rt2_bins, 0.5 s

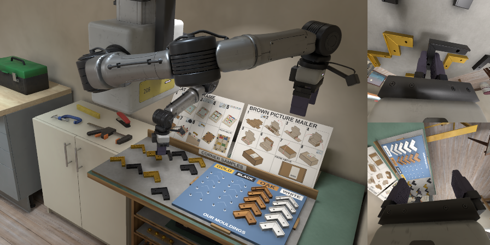R 584 -35 588, 0 0 -100, 0 -100 0, 94. L -41 228 90, -1 0 -100, 71 -71 0, 13. Base. Camera 732 -906 902, -46 78 -43, 84 53 7

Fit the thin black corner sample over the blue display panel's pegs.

0 128 128 128 128 128 128 0 216 149 128 128 127 128 254 128 128 128
